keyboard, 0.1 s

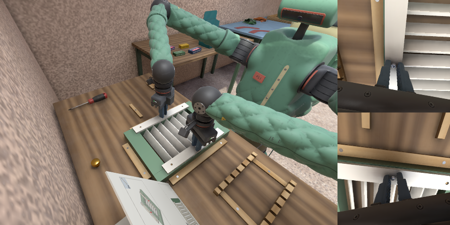R -12 473 522, 0 100 0, 53 0 85, 15. L 118 474 349, 0 100 0, -45 0 89, 15. Camera 532, 2 67 75, 100 -3 0

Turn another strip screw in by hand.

R> q12 L> q11
